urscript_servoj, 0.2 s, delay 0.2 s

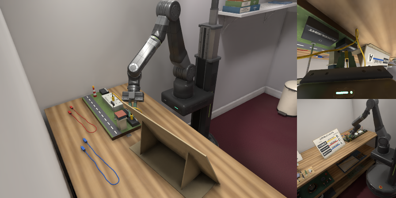R joints -11 30 95 58 31 -84, 564 161 70, 45 53 -72, -76 65 0, 11. Torso joints 364. Base. Camera 947 947 690, -45 -72 -52, -83 55 -4
servoj([-0.1902, 0.5175, 1.6642, 1.0078, 0.5446, -1.4583])
rq_move(230)
set_torso([0.364])
set_base([0.000, 0.000, 0.0000])

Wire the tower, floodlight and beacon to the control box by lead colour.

servoj([-0.1899, 0.5386, 1.6683, 1.0248, 0.5319, -1.4826])
rq_move(255)
set_base([0.000, 0.000, -0.0001])
